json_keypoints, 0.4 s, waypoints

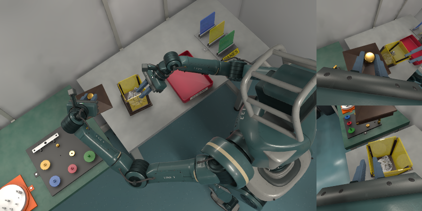R 522 209 158, 22 73 -64, 96 -29 -1, 20. L 621 383 233, 51 -57 -64, -75 -66 -1, 27. Base. Camera -35 479 1403, 34 -21 -92, -68 -73 -8
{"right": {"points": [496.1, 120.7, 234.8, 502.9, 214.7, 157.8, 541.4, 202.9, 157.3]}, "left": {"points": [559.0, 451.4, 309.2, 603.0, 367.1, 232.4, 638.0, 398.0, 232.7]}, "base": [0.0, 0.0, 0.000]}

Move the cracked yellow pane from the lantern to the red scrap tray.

{"right": {"points": [503.6, 144.5, 213.6, 510.2, 238.8, 137.0, 548.7, 227.1, 136.5]}, "left": {"points": [558.8, 451.4, 309.6, 612.8, 375.8, 233.0, 628.0, 389.3, 233.1]}, "base": [-0.1, 0.1, 0.000]}
